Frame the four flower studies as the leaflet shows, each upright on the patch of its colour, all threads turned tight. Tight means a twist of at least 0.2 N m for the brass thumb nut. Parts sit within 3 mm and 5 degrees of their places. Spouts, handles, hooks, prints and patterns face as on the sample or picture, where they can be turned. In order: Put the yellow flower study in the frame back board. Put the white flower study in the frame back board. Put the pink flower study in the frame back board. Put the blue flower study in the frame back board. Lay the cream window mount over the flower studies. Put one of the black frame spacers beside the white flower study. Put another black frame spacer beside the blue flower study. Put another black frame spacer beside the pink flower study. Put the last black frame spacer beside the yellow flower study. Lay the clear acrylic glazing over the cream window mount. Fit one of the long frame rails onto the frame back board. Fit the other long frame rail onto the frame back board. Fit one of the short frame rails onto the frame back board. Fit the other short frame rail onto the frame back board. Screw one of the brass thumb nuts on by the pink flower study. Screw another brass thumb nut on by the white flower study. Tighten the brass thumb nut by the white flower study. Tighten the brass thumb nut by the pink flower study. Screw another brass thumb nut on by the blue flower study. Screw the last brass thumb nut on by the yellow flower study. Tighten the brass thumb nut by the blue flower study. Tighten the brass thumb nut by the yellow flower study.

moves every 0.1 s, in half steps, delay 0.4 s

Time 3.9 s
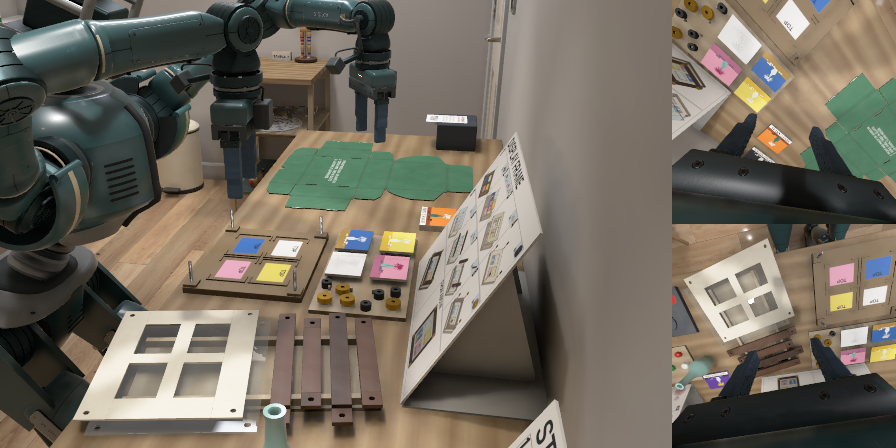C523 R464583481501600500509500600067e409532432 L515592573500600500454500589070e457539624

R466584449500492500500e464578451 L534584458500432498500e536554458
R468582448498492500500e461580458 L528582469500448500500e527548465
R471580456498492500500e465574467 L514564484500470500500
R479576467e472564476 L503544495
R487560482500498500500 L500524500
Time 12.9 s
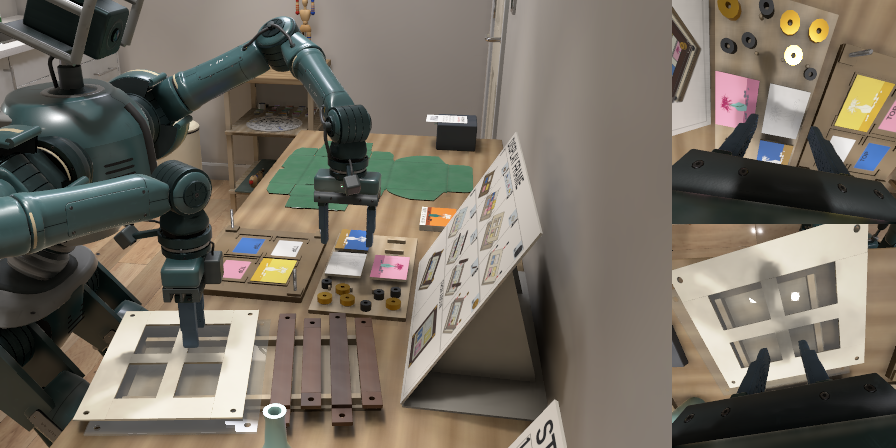C523 R449627457500600500497500600041e393569407 L503627533500600500401500516070e470550597

L500532498
L500536500
L500532500
L498526500
L500520500
hold
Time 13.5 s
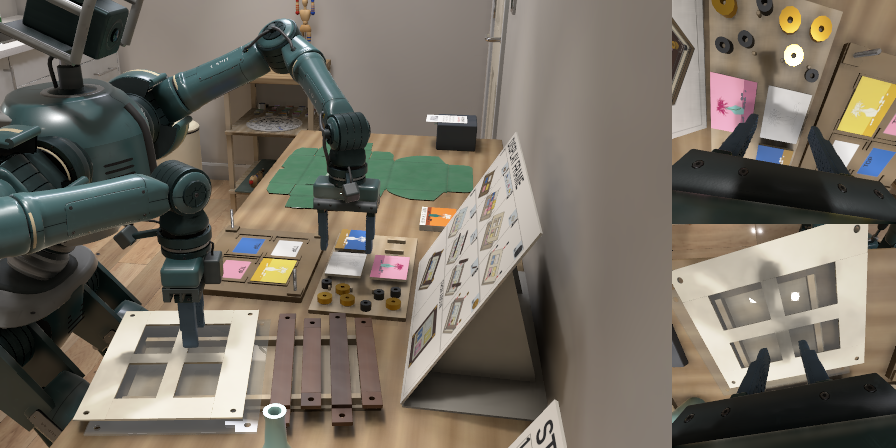C523 R449627457500600500497500600041e393569407 L503631533500600500401500516070e471552596

L500504500
L500500500
hold
L500500500498500500481
hold
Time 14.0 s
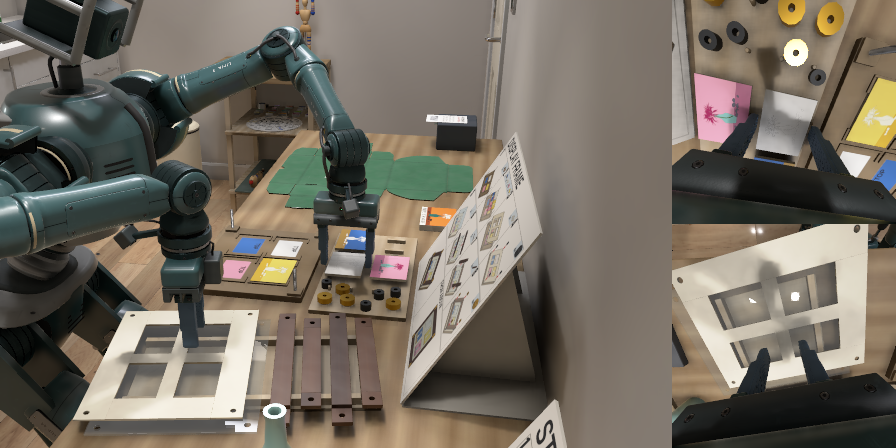C523 R449627457500600500497500600041e393569407 L503637533500600500401500516070e473554596

hold
hold
hold
hold
L500478500
L498452502
